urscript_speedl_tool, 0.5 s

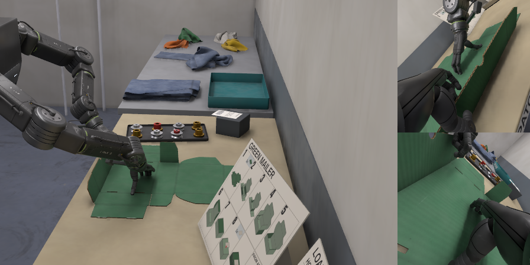R -192 791 1555, 1 100 2, 15 -2 99, 81, tips 14 -32 88, 18 109 89, 2 112 90, -11 111 88, -26 106 69. L -314 745 1695, 13 99 -8, -85 15 51, 27, tips 11 -13 90, 13 -68 91, 5 -37 62, -8 -34 56, -18 -33 50. Base. Camera 787, 1 36 93, 100 -2 0

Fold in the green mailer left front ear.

speedl(in_tool([0.001, 0.001, 0.000, 0.00, 0.00, 0.00]), a=5) # right
rq_move(0) # right
set_thumb([-0.002, 0.002, 0.002]) # right
set_index([0.000, 0.000, 0.000]) # right
set_middle([0.002, -0.002, 0.000]) # right
set_ring([0.000, 0.000, 0.000]) # right
set_little([0.000, 0.000, 0.000]) # right
speedl(in_tool([-0.138, 0.053, -0.018, 0.09, 0.03, 0.17]), a=5) # left
rq_move(165) # left
set_thumb([0.002, 0.002, 0.000]) # left
set_index([0.000, 0.000, 0.000]) # left
set_middle([0.000, 0.000, 0.000]) # left
set_ring([0.000, 0.000, 0.000]) # left
set_little([0.000, 0.000, 0.000]) # left
set_base([0.000, 0.000, 0.000])
